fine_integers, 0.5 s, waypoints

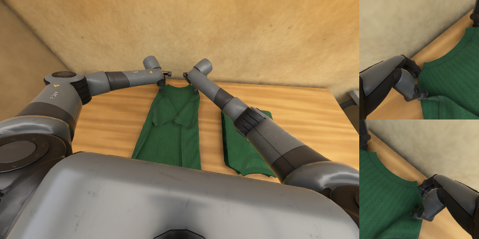R 676 -5 29, -24 -1 -97, 97 8 -24, 45, tips 17 16 123, 26 77 124, 6 78 124, -15 77 121. L 661 217 27, -24 -2 -97, -97 -8 24, 44, tips 17 -16 124, 26 -77 125, 6 -77 124, -15 -77 121. Base. Head 9 62. Camera 114 10 642, 46 7 -88, 16 -99 0
67609,-474,2886,-20065,-21775,2620,4475,1705,1614,12341,2631,7718,12421,560,7761,12411,-1529,7705,12071,66144,21651,2750,21757,-20004,-2486,4431,1711,-1632,12364,2629,-7715,12479,560,-7710,12449,-1527,-7687,12053,0,0,0,1561,10826

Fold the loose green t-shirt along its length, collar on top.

68072,-440,3026,-20192,-21909,2339,4406,1681,1594,12333,2583,7713,12422,560,7728,12388,-1520,7723,12049,66560,21639,2912,21944,-20169,-2248,4446,1711,-1567,12316,2659,-7791,12513,560,-7765,12450,-1517,-7696,12049,-4,0,0,1561,10823
